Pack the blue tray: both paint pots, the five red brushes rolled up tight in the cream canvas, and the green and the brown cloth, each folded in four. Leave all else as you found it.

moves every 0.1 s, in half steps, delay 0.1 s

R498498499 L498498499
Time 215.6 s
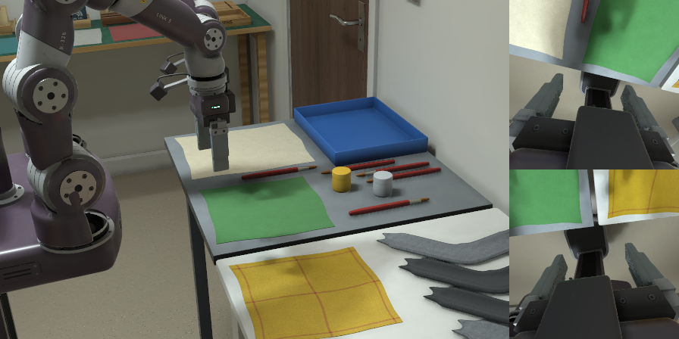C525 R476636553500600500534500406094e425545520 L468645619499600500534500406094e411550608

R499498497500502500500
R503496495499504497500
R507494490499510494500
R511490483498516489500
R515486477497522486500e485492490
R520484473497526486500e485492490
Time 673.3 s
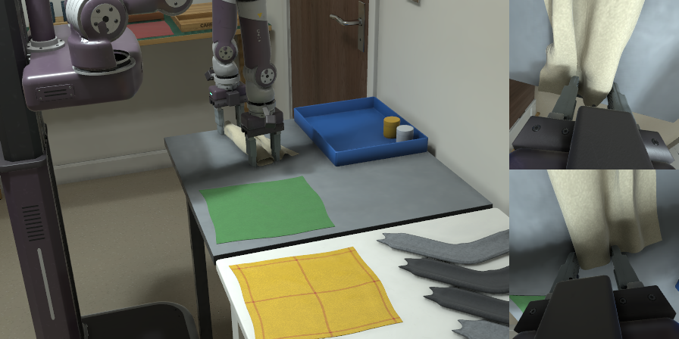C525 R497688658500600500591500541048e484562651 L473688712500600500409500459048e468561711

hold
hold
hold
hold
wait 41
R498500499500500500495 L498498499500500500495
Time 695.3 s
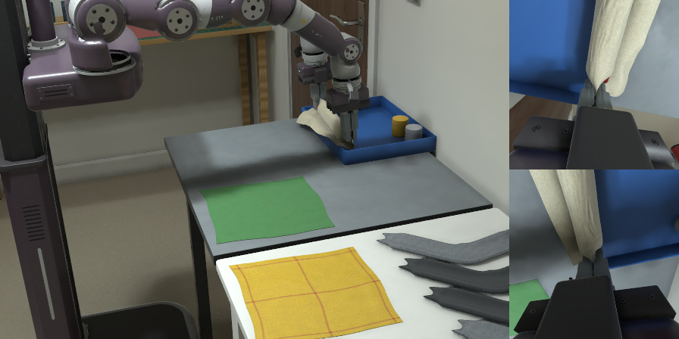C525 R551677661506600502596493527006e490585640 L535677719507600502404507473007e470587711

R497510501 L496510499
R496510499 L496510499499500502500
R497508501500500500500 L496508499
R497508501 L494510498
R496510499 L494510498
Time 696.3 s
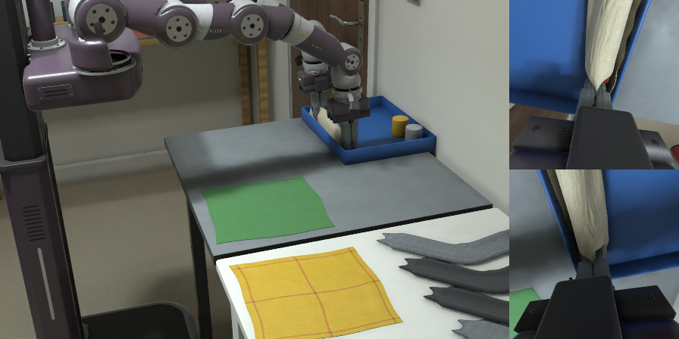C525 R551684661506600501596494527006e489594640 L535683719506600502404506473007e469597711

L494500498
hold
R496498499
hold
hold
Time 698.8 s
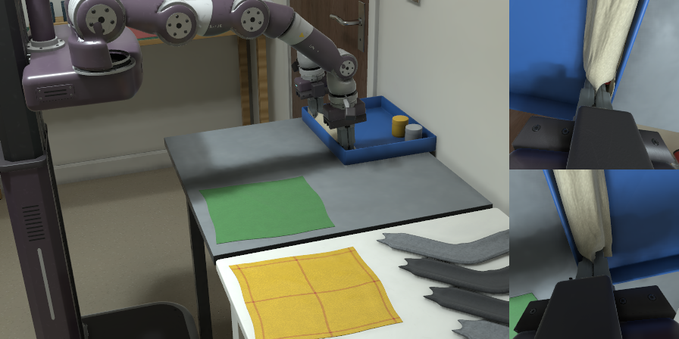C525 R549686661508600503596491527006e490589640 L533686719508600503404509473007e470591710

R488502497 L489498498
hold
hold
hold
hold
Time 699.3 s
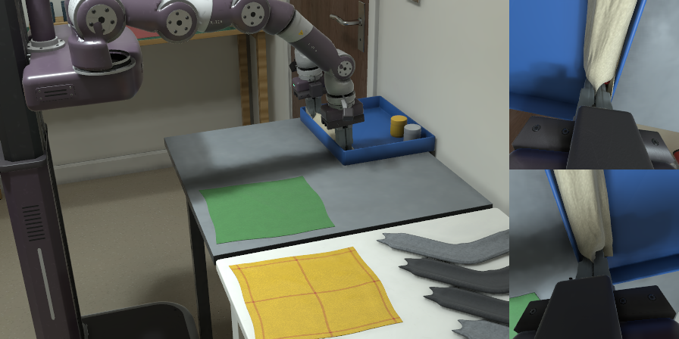C525 R548686660508600503596491527006e490587640 L532686718508600502404509473007e470589710

R494502498500500500506 L496500499500500500510
R494500498500500500511 L494498498
R494498498
R494498498500500500516 L497496498501500498505
R494498498 L494498498
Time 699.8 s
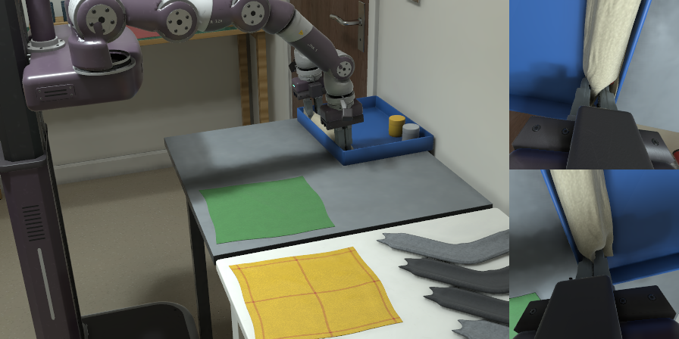C525 R548686660508600503596491527006e490586640 L532686718509600503404509473022e470588710

R494498498500500500519 L494496498500500500503
hold
R497500498
R499500497 L498498503
R502500494 L500498507
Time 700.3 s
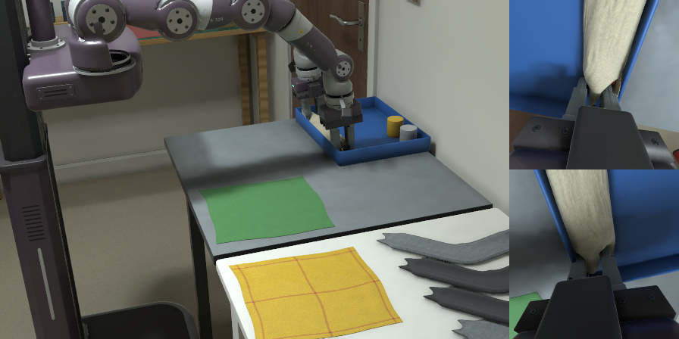C525 R547686660508600503596492527025e490586640 L531686718509600503404509473025e470588710

R504498491 L501496510
R508494488 L498494511
R507488490 L496488509
R503482492 L495482508
R498476496 L495476504
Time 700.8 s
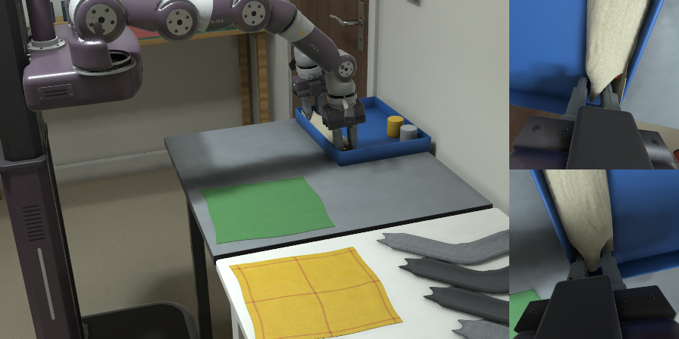C525 R549685658508600503596492527025e491585639 L532685721509600503404509473025e470586712

R497470498 L496470502
R497464498 L497464501
R497462498 L496462499
R492460497 L492460497
R488460497 L488460497
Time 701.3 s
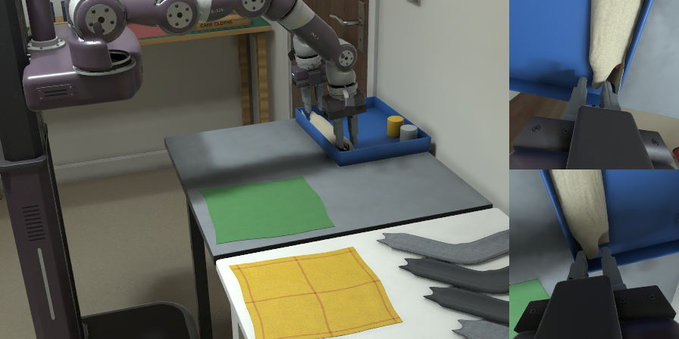C525 R549677658508600503596491527025e491575639 L532677721509600503404509473025e471577712

R481462497 L482462495
R477468495 L477470495
R482480495 L482482495
R492492497
hold
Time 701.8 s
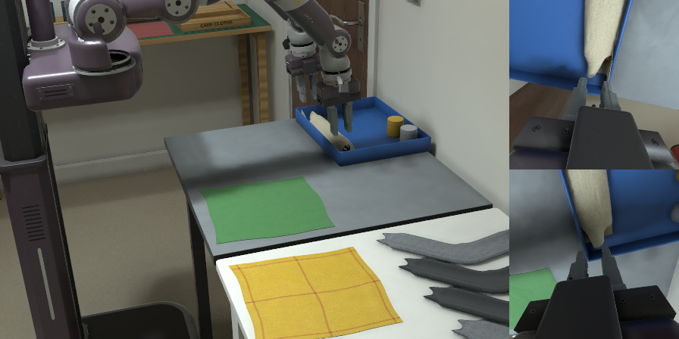C525 R545670657508600503596491527025e490566638 L528670720509600503404509473025e470567711

hold
hold
hold
hold
R497496501
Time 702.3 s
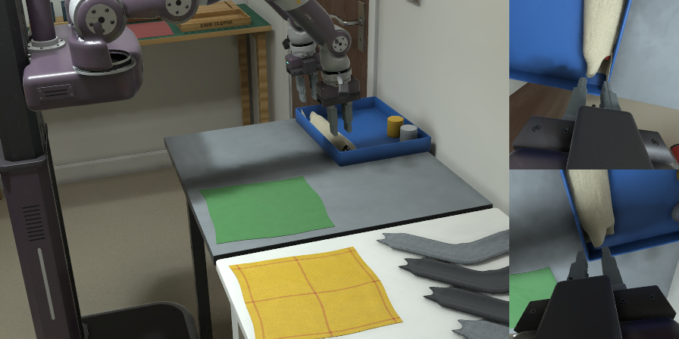C525 R545670657508600503596492527025e490566638 L528670720509600503404509473025e470567711

hold
hold
hold
R488496500 L488496497
R474494500499502502503 L477492495499500502503
R453490503 L458488487
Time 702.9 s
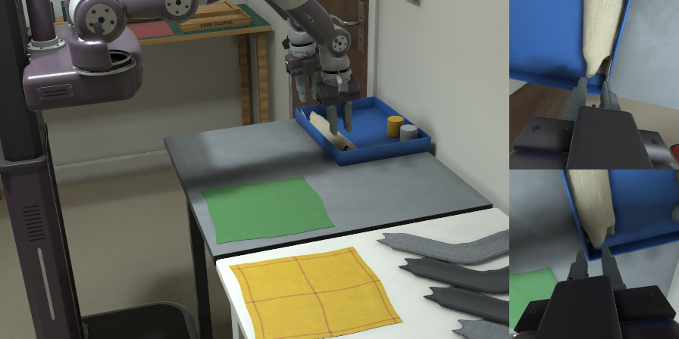C525 R544669657508600503596492527027e490564639 L527670719508600503404509473025e469565711

R435486505498500503500 L443486482499500504505
R417484506497500505500 L427482476499500504500
R410482506498500506503 L419480474498502506500
R405482507498500506500 L415480473497502508500
R407482507498500506500 L415482473497500508504
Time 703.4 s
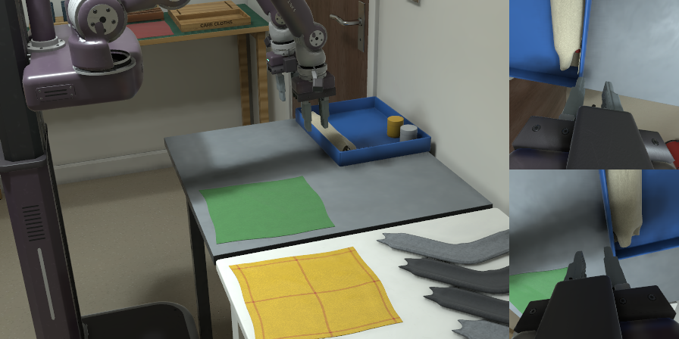C525 R525666658505600501596495526031e484550643 L510666714505600501404505474030e465551708

R413484505498500506500 L423484476498500506500
R426486504498502506503 L433486478498500506500
R445490504 L452488483
R465492503498500503500 L469492489
R483496501 L484496495
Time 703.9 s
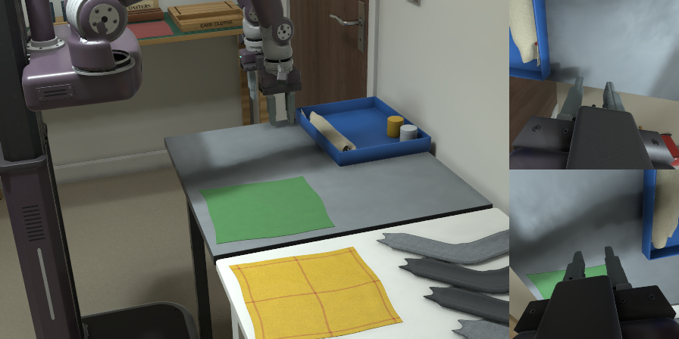C525 R507663660501600500597499526034e478542646 L494662708501600500404501473034e461542706

L494498498
hold
R498498499
hold
B501499500
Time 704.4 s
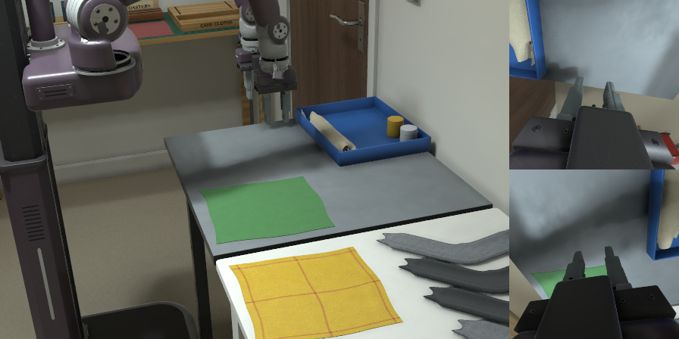C525 R506662660500600499597500526034e478542646 L493662708501600500404501473034e461542706

B502497500
B503495500
B503493500
B504492500
B505491500
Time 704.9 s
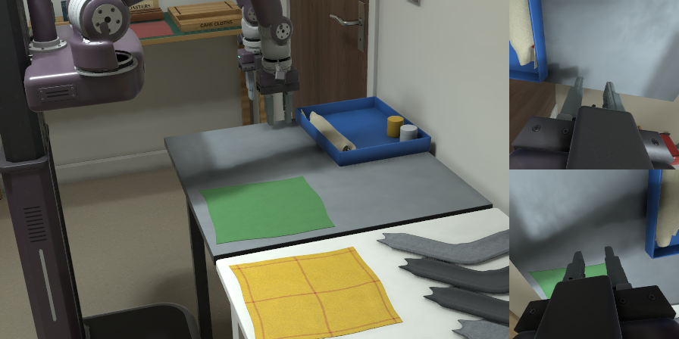C525 R508662658500600499597500526034e480542644 L495662706501600500404501473034e463542704

B505491500
B504492500
B503494500
hold
B501499500
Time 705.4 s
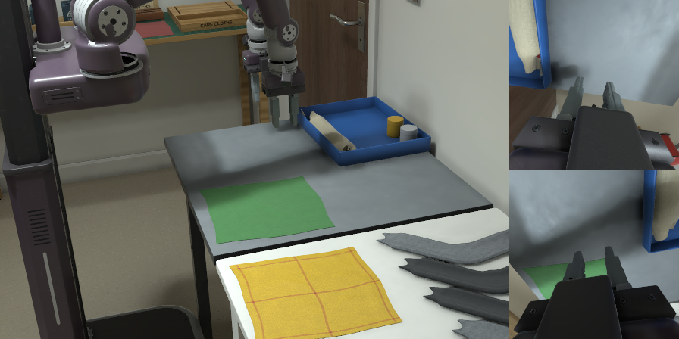C525 R511662655500600500597500526034e483542641 L498662703500600500404501473034e466542701

hold
hold
hold
hold
hold
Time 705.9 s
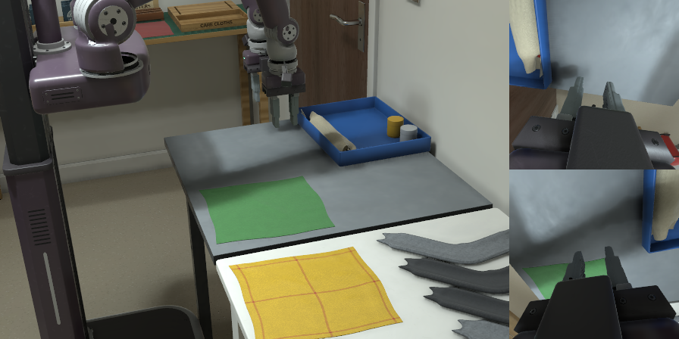C525 R511662655500600499597500526034e483542641 L498662703501600500404501473034e466542701

hold
hold
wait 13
R498508499e500512500 L498508499e502512501
R498524499e500528500 L498524499e502528501
R498538499e500542500 L498538499e500542500
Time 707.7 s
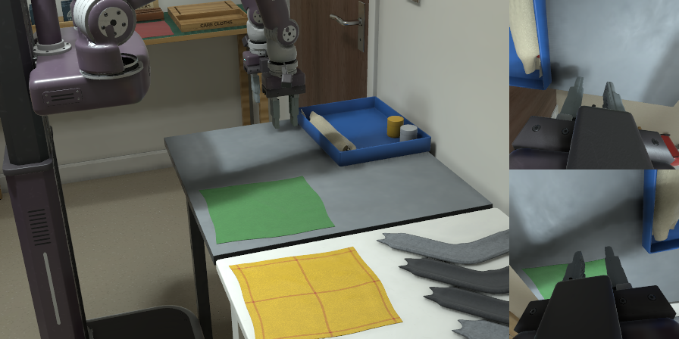C525 R511665655500600499597500526034e483544641 L498665703500600500404500473034e466545701

R498542499e500546500 L500542500e500546500
R497538501e500542500 L498538499e500542500
R497524501e502528501 L497524501e500528500
hold
hold
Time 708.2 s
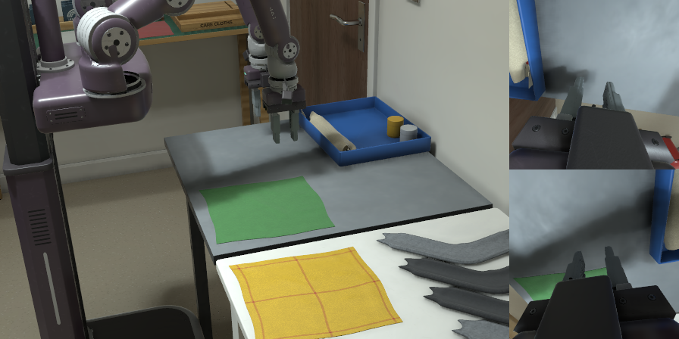C525 R511673655500600499597500526034e483552641 L498673703501600500404501473034e466552701

hold
hold
R507498500 L506498502
R516498501 L513498506
R529498502 L527498510
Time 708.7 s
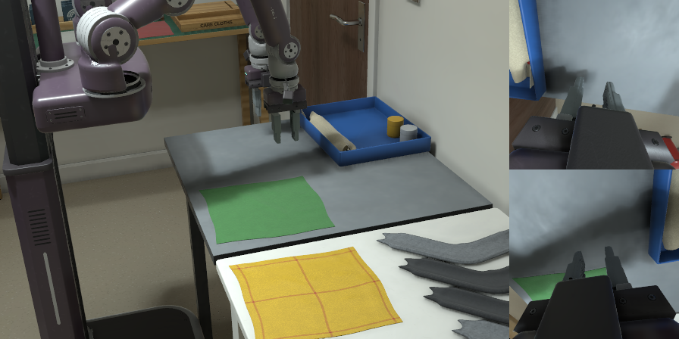C525 R513673655500600499597500526034e484553641 L499673704501600500404501473034e466553701

R544498505 L538500515
R558498507501500498500 L552498519
R564498508 L557498523501500498500
R567498508 L558498524
R567496508501498498497 L560496525
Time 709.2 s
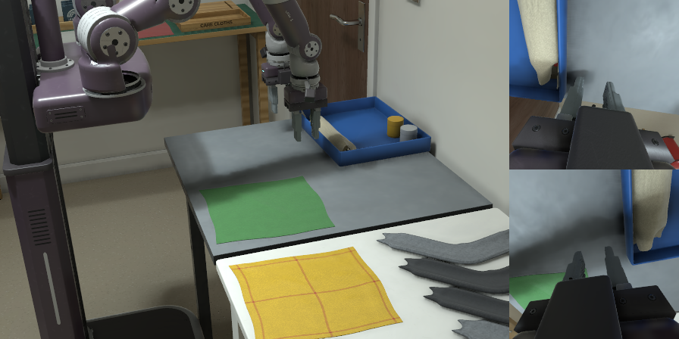C525 R528673657500600500597500526034e488560639 L512673709501600500404501473034e470560704

R566496509501498498497 L558496524
R566498509 L558498524
R567498508 L558498524
R563498505 L557498523
R552506505 L547506519
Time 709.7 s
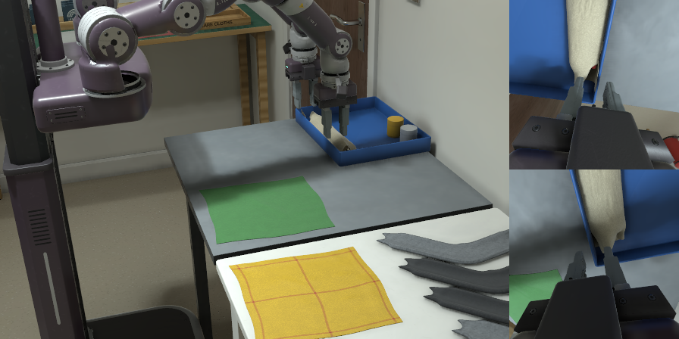C525 R545673659500600500596500527031e493573638 L528672716501600500404501473034e473572707

R536514504502500497500 L533514512499500497500
R518518502 L516518505
R504514501 L503516502
R497508501
R497502501 L497500501501500498500
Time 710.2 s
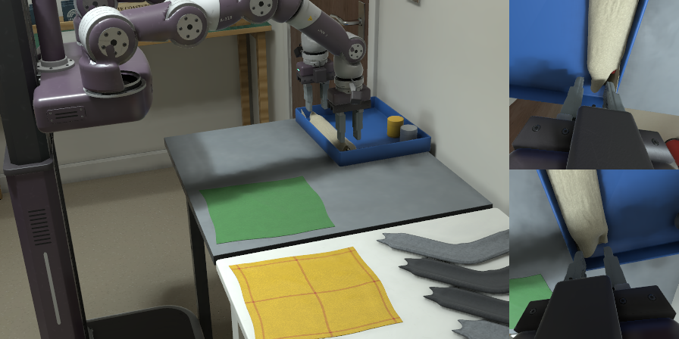C525 R551676659502600501596498527031e494581637 L533676717501600500404501473034e475580708

hold
hold
L498498499
R497500498 L498500499
R498502499 L498502499
R498506499 L498506499
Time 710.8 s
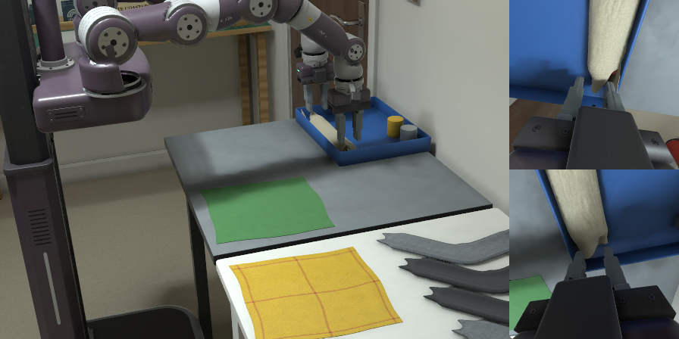C525 R551677659502600501596498527031e494582637 L533677718502600500404502473034e475580708

R497508501 L496508499
R497508501 L496510499
R497508501 L496510499
R497510498 L498510499
R497510498 L498510499
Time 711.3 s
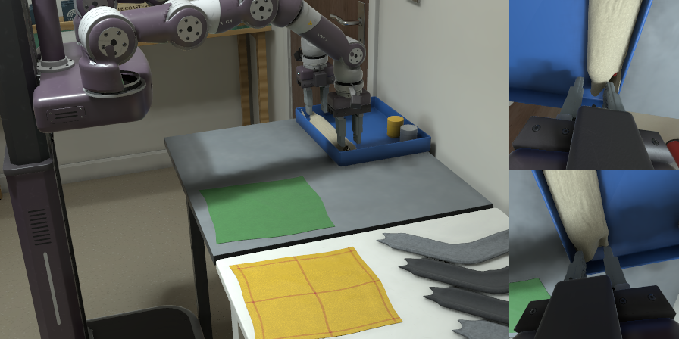C525 R551679660502600501596498527031e495584638 L533679717502600500404502473034e475583708

R497510498 L498510499
R496510499 L497510501
R497508501 L497510501
R498508499 L497510501
R498510499 L498508499
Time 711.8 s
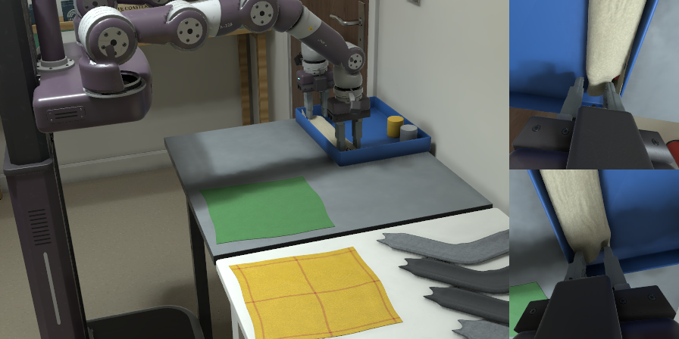C525 R551682659502600501596498527031e495587638 L533683718502600500404502473034e475586708

R497510498 L497510498
R496510499500498500500 L496510499
R498508499 L496510499
R498508499 L497508501500498500497
R497508498 L498508499500498500508
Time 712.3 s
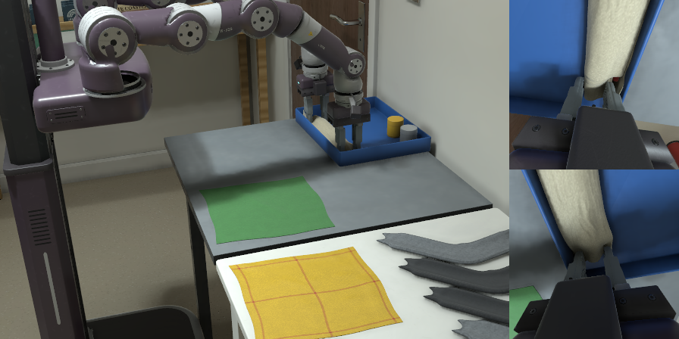C525 R551685659502600501596498528031e495590638 L533685717502600500404502473034e475588708

R496506499 L498506499
hold
hold
hold
hold
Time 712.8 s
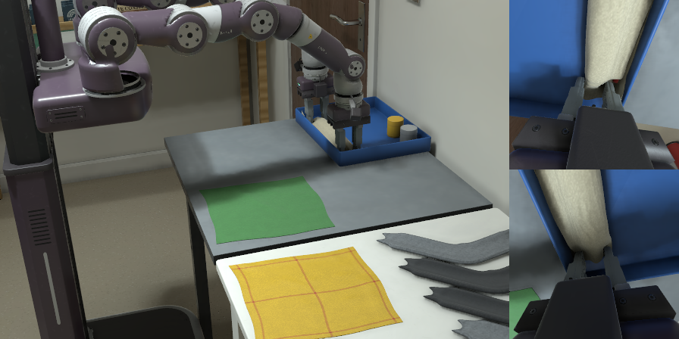C525 R550686659502600501596498528031e495591638 L533686717502600500404502473032e475590708

hold
hold
R498500499498500499496 L497500501501500498495
R497500498 L496500499
R496500499500500500497
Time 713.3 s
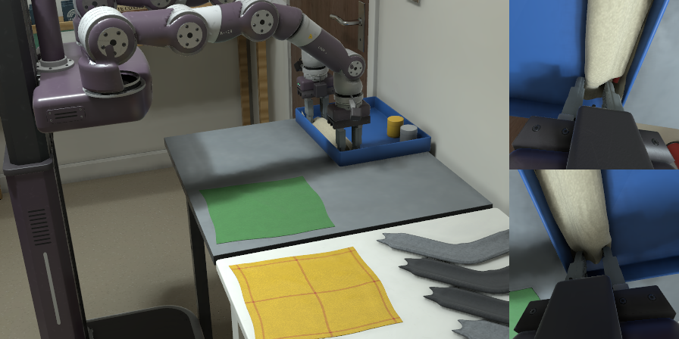C525 R551686659502600500596498528027e495591638 L533686718502600501404502473027e475589708

hold
hold
R497500498500500500497 L496500499500500500495
hold
R497500498500502500497 L496500499500500500497
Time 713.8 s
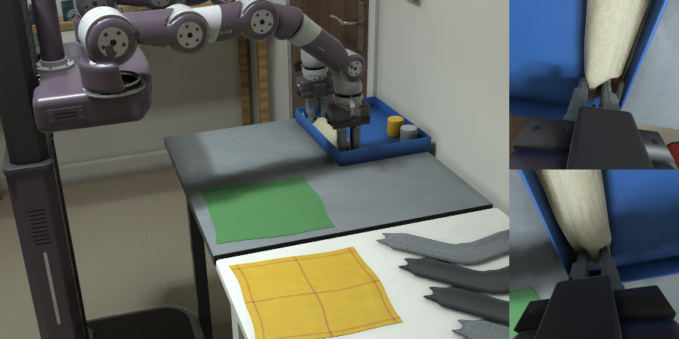C525 R550686659502600501596498528022e495591638 L533686717502600501404502473023e475588708

hold
hold
R497498501500500500496 L498500499502500501495
hold
L496502499500500500500
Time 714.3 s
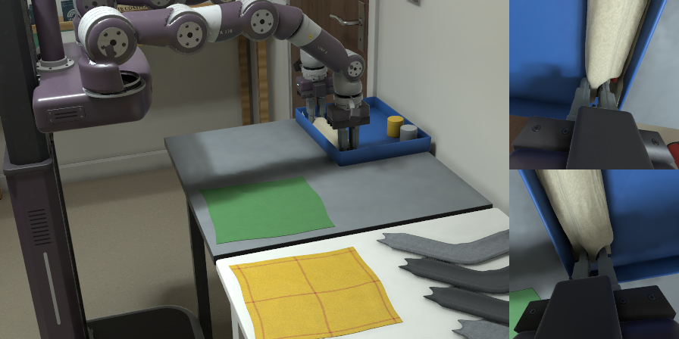C525 R550686659501600501596498527016e495590638 L533686717502600501404502473018e475589708

hold
R496500499498500499495 L496502499500500500495
hold
L494502498500500500495
hold
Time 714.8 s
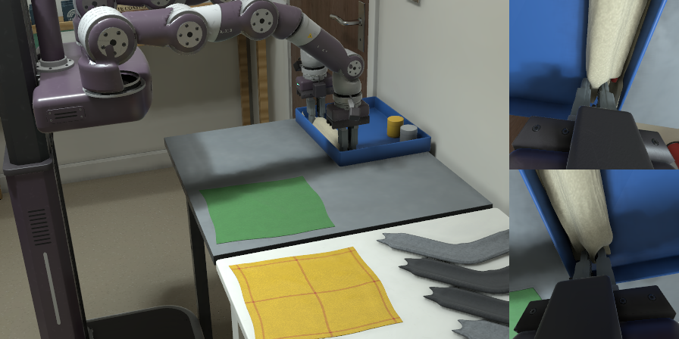C525 R550686659502600500596498527012e495590638 L533686718502600501404502473015e475588708

R497500498500498500496
hold
R496502499500500500497 L495502497500500500495
hold
R497502498500500500497 L496504499500500500504
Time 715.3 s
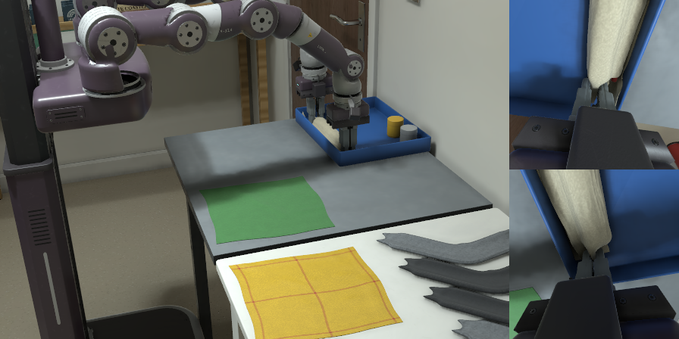C525 R550686659502600500596498527007e495590638 L533686717503600501404503473014e475587708

L496504499
R496502499
hold
hold
hold
hold
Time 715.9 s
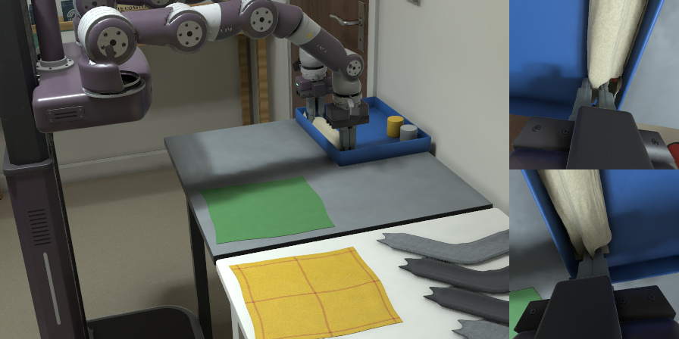C525 R550686659502600500596498527004e495589638 L532686717503600501404503473013e475587708

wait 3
L497502498
R497500498 L497500498501500503500
R498496499 L497498498
R498494499 L497496498
R500490500 L498492499500500500504
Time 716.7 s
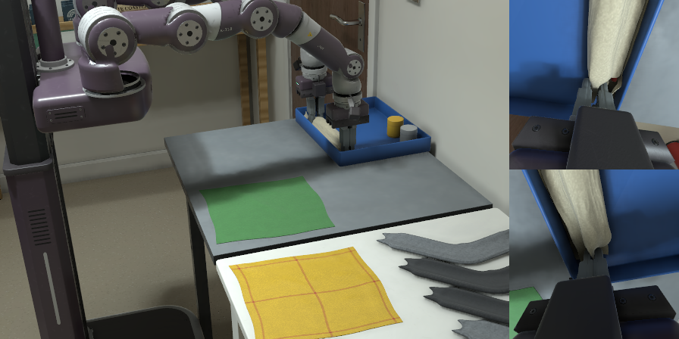C525 R550686659502600500596498527003e495589638 L532686717501600501404502473012e475588708

R500488500 L498490499
R500486500 L498488499500500500504
R498488499502500501500 L500488500
R498488499 L500488500500500500504
R498490499 L500488500500500500504
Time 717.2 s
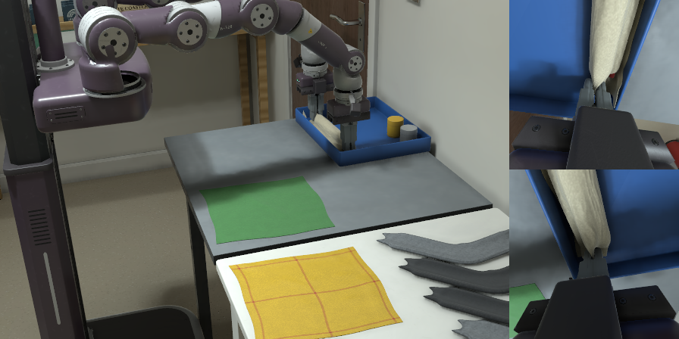C525 R550683659501600501596499527003e495587638 L533683717501600501404501473006e475586708

R498492499 L497492501500500500504
R497494501 L497494501500500500504
hold
hold
hold
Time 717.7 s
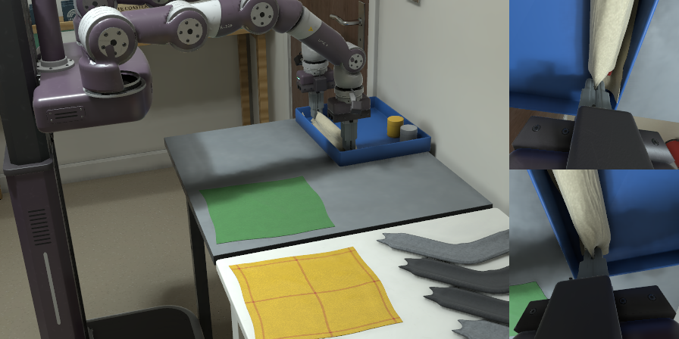C525 R550682659501600501596499527003e495587638 L533682718501600501404501473004e475585708

hold
R498496499500500500490 L497496498500500500490
R498494499 L498494499
R498490499 L498490499
R498486499 L497486501501500498500
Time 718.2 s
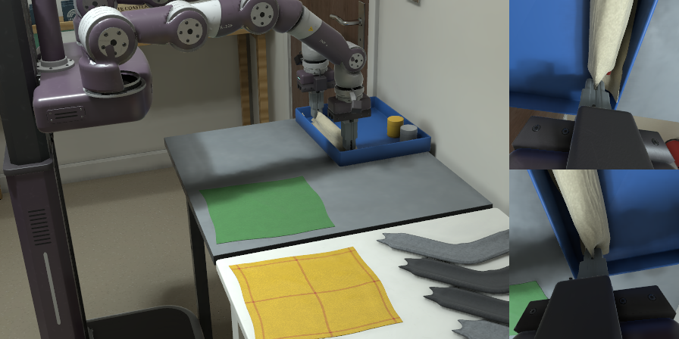C525 R551681659501600501596499527003e495586638 L533681717501600501404501473004e475585708

R498482499 L497484501
R496482499 L496482499
R496482499499502497500 L498480499
R498480499 L498480499499500497500
R498480499 L498480499
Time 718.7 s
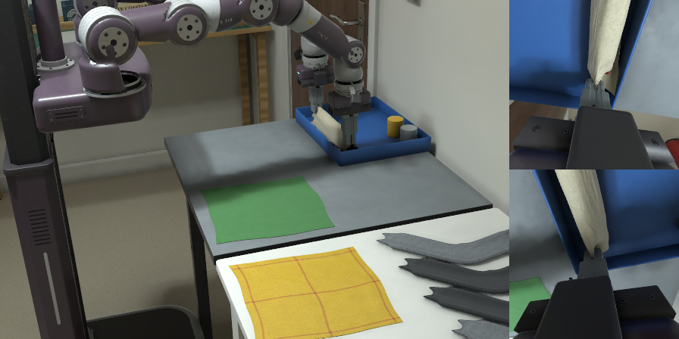C525 R551677659502600500596497527003e494582638 L533677717502600501404502473004e475580708

R498480499 L497480501
R498480499 L497482501
R497482498 L498482499
R497484498 L498482499
R498484499501500498500 L498484499501500498500
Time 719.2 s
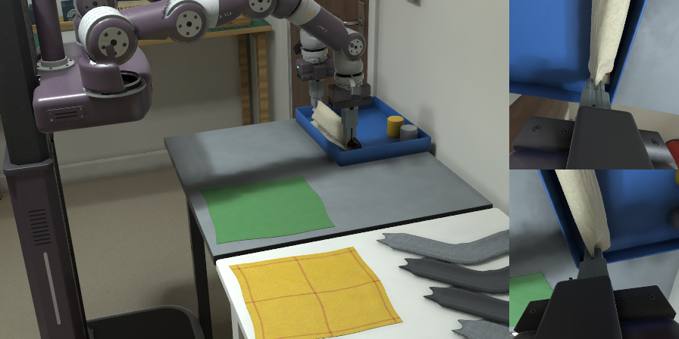C525 R551673659502600500596498527003e494578637 L533673717503600501404503473004e474576708

R497488501 L497488501
R496492499 L497492501
hold
hold
hold
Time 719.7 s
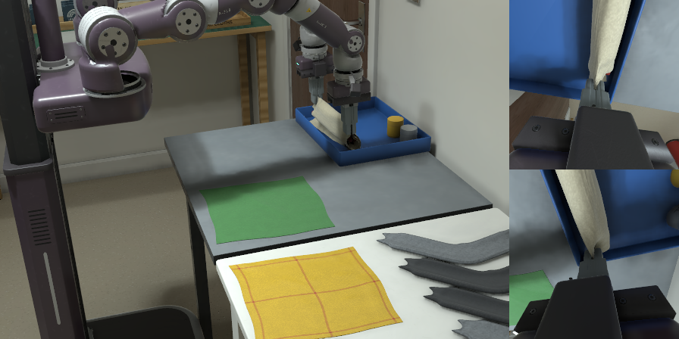C525 R551671659503600501596497527003e494577637 L533672718503600501404504473004e474575708

hold
hold
hold
R498494499 L498492499
R498488499 L498488499
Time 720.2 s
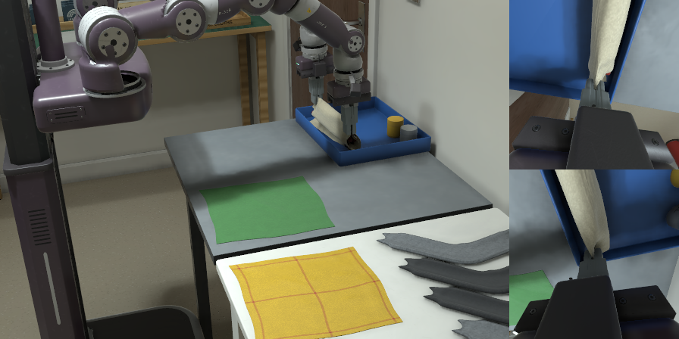C525 R551671659503600501596497527003e494576637 L533671718503600501404504473004e474575708

R498478499 L497478501
R496470499 L496472499
R496466499500498500500 L496464499
R494464498 L494464498
R491466496 L489466498499500502500
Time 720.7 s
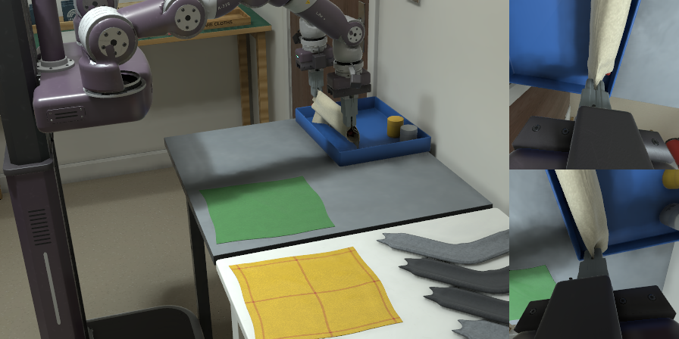C525 R551664659503600501596497527003e493571637 L533664717504600501404504473004e473569708

R482474495499500502500 L482474495
R474484493 L476482494499500502500
R472490491499500502500 L471490493
R478492493 L476494494499500502500
R484494495499500502500 L484496495
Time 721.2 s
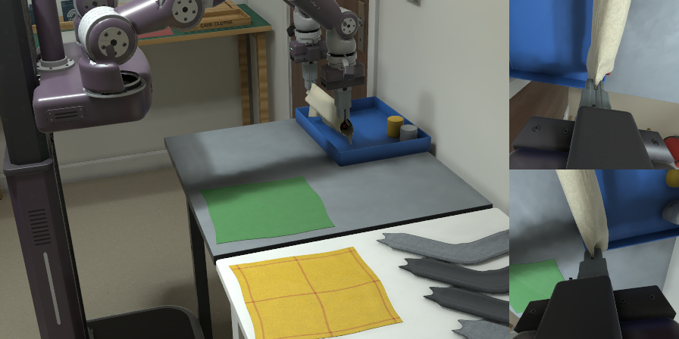C525 R546660658502600500596498527003e491563636 L528661716502600500404503473004e470562707

L494496498499500502500
hold
L497498501
hold
hold
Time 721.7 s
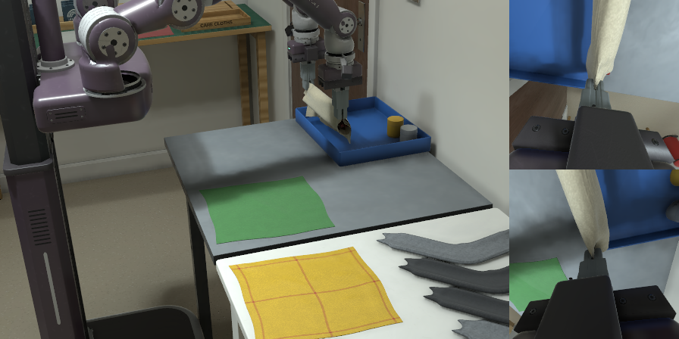C525 R545660658502600500596498527003e490563636 L527660716502600500404502473004e470562707

hold
hold
hold
B498500500
B489500500
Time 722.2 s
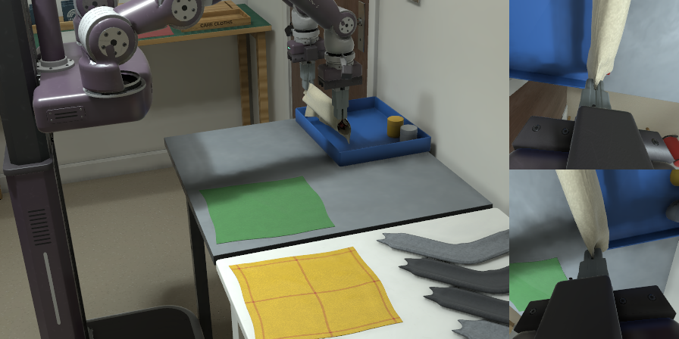C525 R545660658502600500596498527003e490563636 L527661716502600500404502473004e470562707

B474500500
B462500500
B461500501
B471500501
hold
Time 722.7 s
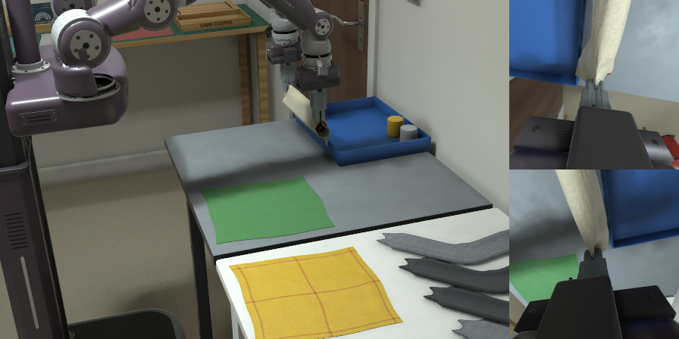C525 R528659653503600500596497528003e475562632 L510659711503600500404503473004e455561703

hold
hold
R502502501
hold
hold
